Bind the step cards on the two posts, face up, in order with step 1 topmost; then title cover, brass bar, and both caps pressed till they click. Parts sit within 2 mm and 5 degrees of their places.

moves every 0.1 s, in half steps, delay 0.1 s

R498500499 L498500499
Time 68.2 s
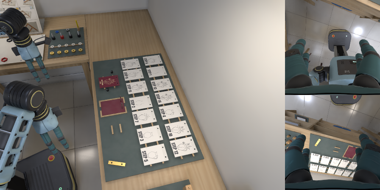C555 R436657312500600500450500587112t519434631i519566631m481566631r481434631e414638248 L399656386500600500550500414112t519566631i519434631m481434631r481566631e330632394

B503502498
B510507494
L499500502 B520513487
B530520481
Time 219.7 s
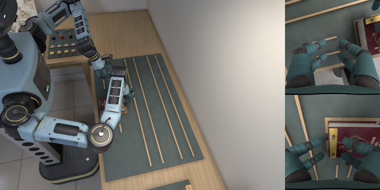C555 R486714385501600500403501475048t519468619i519531619m481531619r481469619e473664310 L464703420537593499497500400025t519521631i519479631m481479631r481521631e415640491

R536424433500462500500 L506498463
R548444409500458500500t500493502 L506498463
R557462392500458500500 L506498467
R559472384500458500500 L505500472
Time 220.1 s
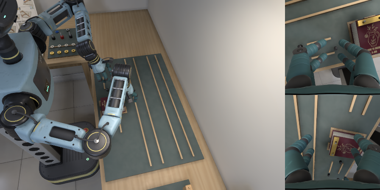C555 R492702374500600501411501455091t519447631i519554631m481554631r481446631e473659302 L466703414537593499497500400025t519521631i519479631m481479631r481521631e421638486

R559474382498458500500
R559476384498458500500
R559474384498458500500
R558476386498458500500
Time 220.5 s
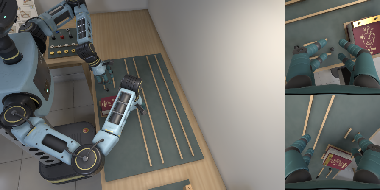C555 R503698355500600501425501434093t519445631i519555631m481555631r481445631e469656288 L466703411537593499497500400025t519521631i519479631m481479631r481521631e424638484

R558480390498458500500 L498498500
R552488397498460500500
R538506423498470498500
R522524453498480498500
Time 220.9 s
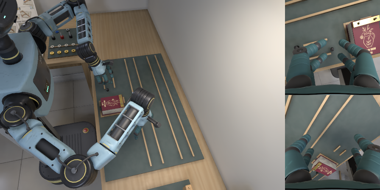C555 R512695336500600501442500418093t519445631i519555631m481555631r481445631e464654280 L466703411537593499497500400025t519521631i519479631m481479631r481521631e424638484

R507526481
hold
hold
R498500502500500500500
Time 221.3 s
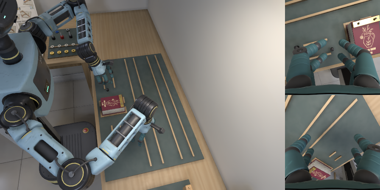C555 R514699332500600500448500415093t519445631i519555631m481555631r481445631e462655277 L466703411537593499497500400025t519521631i519479631m481479631r481521631e424638484

hold
hold
L498518502
L500538502
L500562502
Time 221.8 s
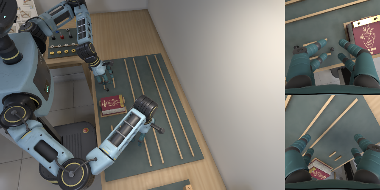C555 R514699332500600500448500415093t519445631i519555631m481555631r481445631e462655277 L466704411537593499497500400025t519521631i519479631m481479631r481521631e424638484

L498574502
L496576501
L496570501
L498558502
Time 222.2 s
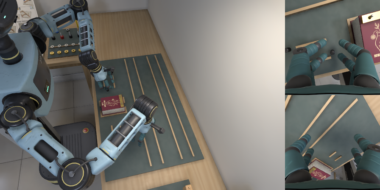C555 R515699332500600500448500415093t519445631i519555631m481555631r481445631e462655277 L466715411537593499497500400025t519521631i519479631m481479631r481521631e426644483

L498544502
L498526500
R498498500
hold
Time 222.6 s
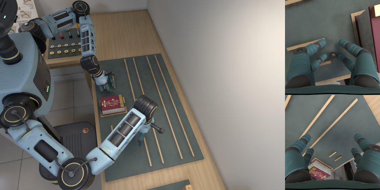C555 R515699332500600500448500415093t519445631i519555631m481555631r481445631e462655277 L466724411537593499497500400025t519521631i519479631m481479631r481521631e427649482

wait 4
L498500502
hold
hold
Lt500495500i500505500m500505500r500495500
hold
Lt500495500
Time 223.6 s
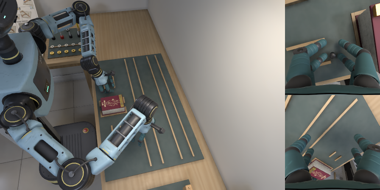C555 R515699332500600500448500415093t519445631i519555631m481555631r481445631e462655277 L466724412537593499497500400022t519519631i519481631m481481631r481519631e427649482

Lt500495500i500505500m500505500r500495500
Lt500495500i500505500m500505500r500495500
Lt500499500i500501500m500501500r500499500
Lt500497498i500505498m500506498r500494498
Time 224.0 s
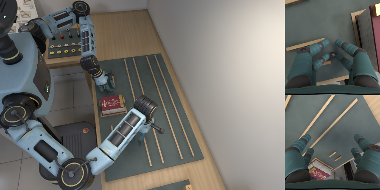C555 R515699332500600500448500415093t519445631i519555631m481555631r481445631e462655277 L466724411537593499497500400010t519513631i519487631m481486631r481515631e427649482

Lt500494497i500509496m500510496r500489496
Lt500492497i500512495m500513495r500487495
Li500509496m500512495
Lt500497499i500505498r500488495
